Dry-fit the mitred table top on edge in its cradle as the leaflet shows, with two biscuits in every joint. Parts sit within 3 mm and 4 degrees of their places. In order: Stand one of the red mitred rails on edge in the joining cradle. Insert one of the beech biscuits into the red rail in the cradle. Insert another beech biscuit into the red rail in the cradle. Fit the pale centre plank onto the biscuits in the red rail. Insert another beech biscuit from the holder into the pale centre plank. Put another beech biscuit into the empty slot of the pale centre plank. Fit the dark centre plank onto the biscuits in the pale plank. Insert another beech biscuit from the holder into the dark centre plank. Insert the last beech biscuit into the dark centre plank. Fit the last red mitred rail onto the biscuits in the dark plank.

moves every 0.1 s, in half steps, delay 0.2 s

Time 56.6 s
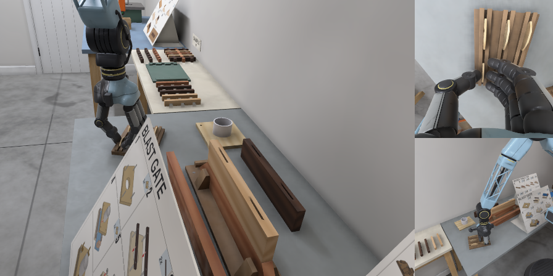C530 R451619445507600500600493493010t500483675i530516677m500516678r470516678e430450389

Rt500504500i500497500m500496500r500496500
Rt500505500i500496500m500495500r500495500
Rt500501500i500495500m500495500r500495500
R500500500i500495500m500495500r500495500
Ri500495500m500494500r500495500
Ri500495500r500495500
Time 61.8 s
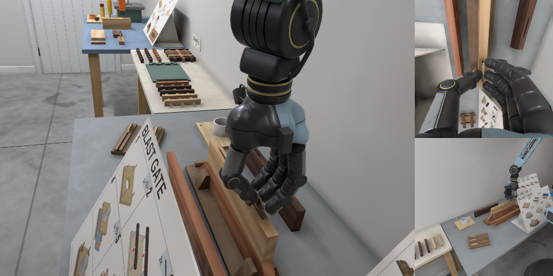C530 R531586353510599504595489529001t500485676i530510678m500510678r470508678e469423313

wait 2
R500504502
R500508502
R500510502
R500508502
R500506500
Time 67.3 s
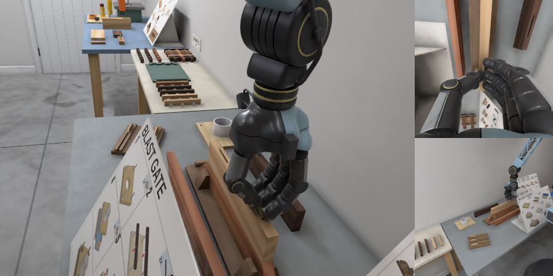C530 R531587353506600503595493530000t500491676i530506677m500509679r470508677e471424311

Rt500491500i500510501m500507499r500509500
Ri500508501r500506500
Rr500503500
hold
hold
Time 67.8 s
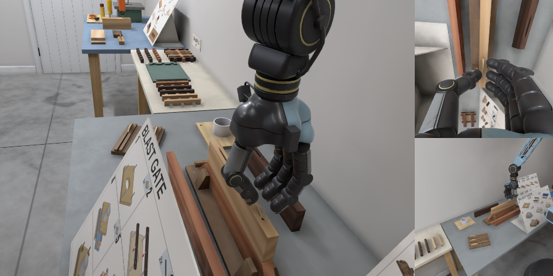C530 R531585353506600503595493530010t500483676i530515678m500516678r470516678e470424311

hold
R500506502t500503500i500496500m500497500r500497500
R497514504t500505500i500495500m500495500r500496500
R497520506500500502500i500495500r500496500
R497520506t500505500i500495500m500495500r500495500
R499516504t500505500i500495500m500495500r500496500
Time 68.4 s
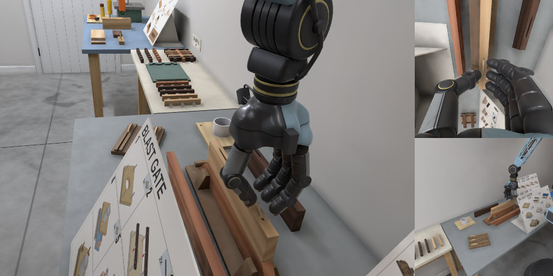C530 R531587353506600503595494529007t500484676i530513678m500514678r470514678e471424312

R500510502t500505500i500495500m500495500r500495500
R500506500t500504500m500496500r500495500
Rt500502499i500499499m500499499r500499500
R500504498t500503498i500499499m500499499
R501504496t500505498i500498499m500497499r500499500
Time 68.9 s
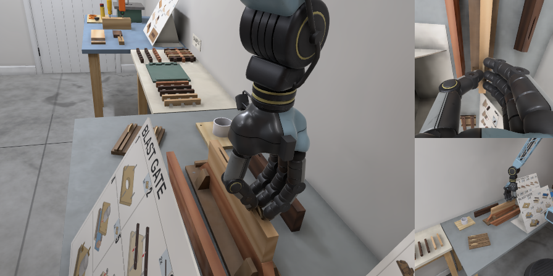C530 R531590354505600503595494530000t500488676i530507678m500509678r470508678e473426313

R501504494r500499500
R501502494t500504499
R501500494
R501498496
hold
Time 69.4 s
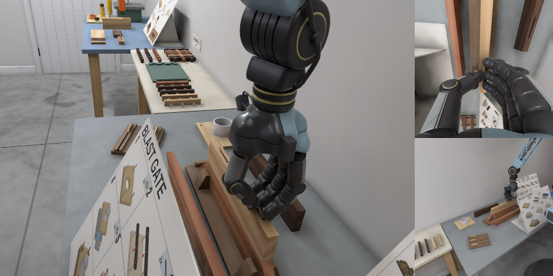C530 R531590354505600503595494530000t500490675i530505677m500509678r470508678e473426313

hold
Rt500501499m500496498
hold
R500498500t500501500m500497499
R500490500t500501500m500500501
R500482500t500500501m500502501
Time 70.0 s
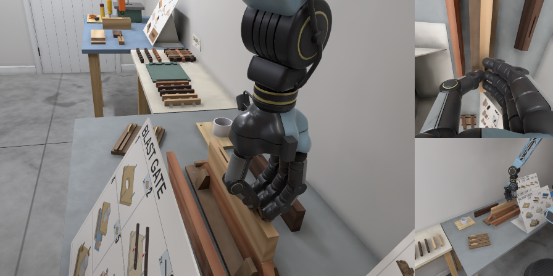C530 R531589353505600503595494529000t500491675i530505677m500508677r470508678e473426312

R500480500t500498500i500502500r500501500
R500482500t500495500i500507500m500504499r500505500
R500490500t500491500i500511501m500507499r500509500
Ri500510501
hold
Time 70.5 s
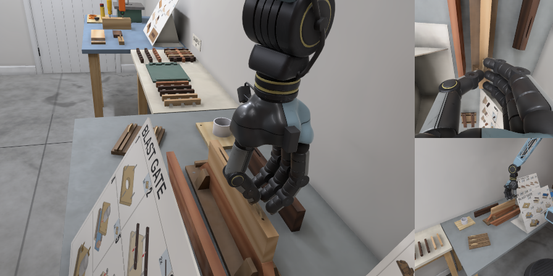C530 R531585353505600503595494529000t500488675i530509677m500511678r470510678e471424311

hold
hold
hold
R500506500t500501500i500498500m500499500r500499500
R498514502t500505500i500495500m500495500r500496500
R498520502
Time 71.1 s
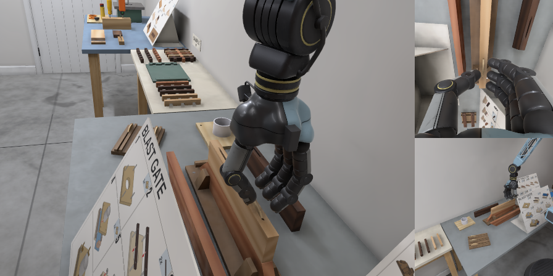C530 R531585353505600503595494529012t500481676i530517678m500517678r470516678e471424311

R498520502498500498500t500505500i500495500m500495500r500496500
R500516502t500505500i500495500m500495500r500496500
R500512502t500505500i500495500m500495500r500496500
Rt500504500i500496500m500495500r500496500
Rt500501500i500499500m500501500r500501500
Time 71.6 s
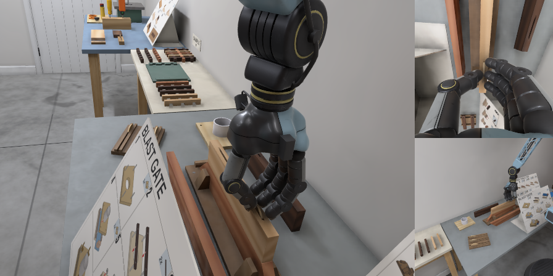C530 R531590354506600502595494530000t500487676i530510678m500510678r470511678e472426314

R498504498t500503498m500499499r500499499
Rt500504498i500500499
R501504496t500504498i500498499m500497499r500497499
hold
R501500496i500499500
R499498496
hold
Rr500499500
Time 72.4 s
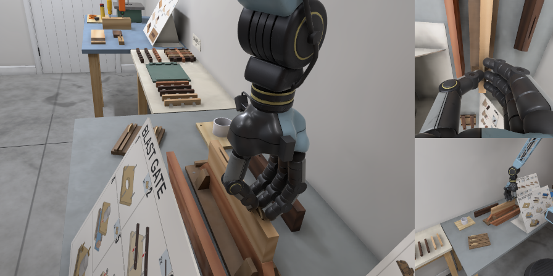C530 R531590354506600502595493530000t500489675i530506677m500509678r470511678e473426314

R500500500
Rt500501500
R500498500
R500490500m500499500
R500482500t500499500m500501500
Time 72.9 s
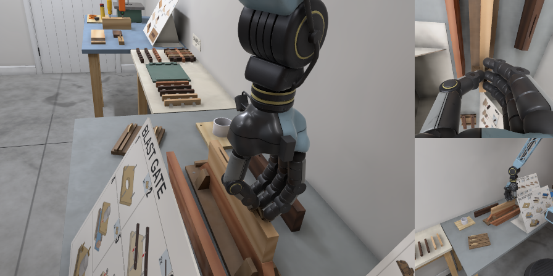C530 R531590353506600502595494530000t500491675i530507677m500509678r470508677e472426314

R500478500t500498500i500502500m500502500r500502500
R500482500t500494500i500507500m500505500r500506500
R500490500t500492501i500510501m500507500r500509501
Rt500492501r500507501
hold
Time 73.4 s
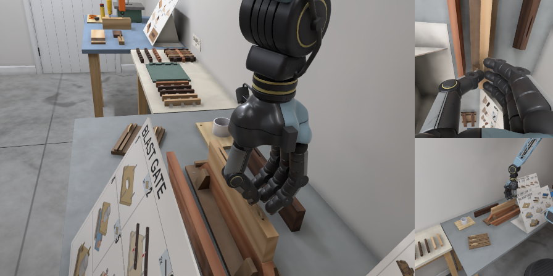C530 R531586353506600502595494530000t500489675i530508677m500511678r470510677e470424312

Ri500502500
hold
hold
R500488500
R500472502
R494450513500502500500
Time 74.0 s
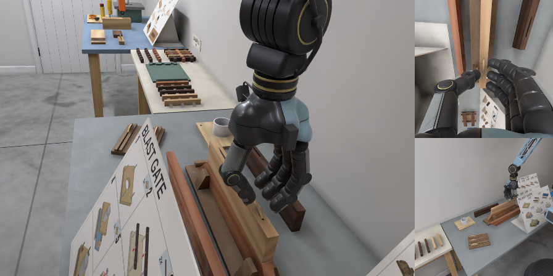C530 R531585353506600502595494530013t500481676i530517678m500517678r470517678e470424312

R486440528
R470454555500506500500
R459480577500508500500
R453508591500508500500e492504547
R453522596500508500500
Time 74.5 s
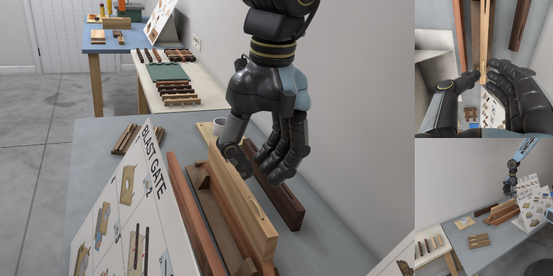C530 R528575359506600502596493528013t500481676i530517678m500517678r470517678e462419312

R451528596500510500500
R448530598500510500500
R448530598500510500500
R449528594502510500500
R449528596502510500500
